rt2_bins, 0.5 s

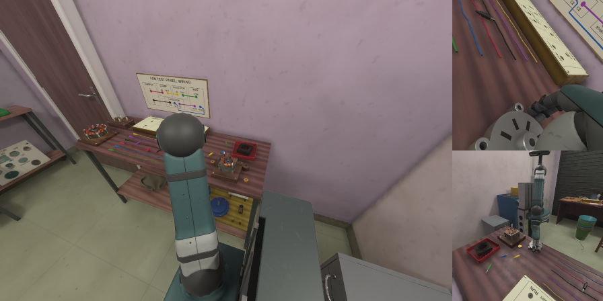R 337 -455 21, 0 0 -100, 50 -87 0, 96, tips 15 -12 123, 21 105 124, 4 106 126. Base. Head -72 39. Camera -34 91 650, 24 -74 -63, -95 -31 0

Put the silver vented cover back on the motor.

0 128 128 128 128 128 128 39 128 140 130 127 119 130 129 121 128 128 128 128 128 128
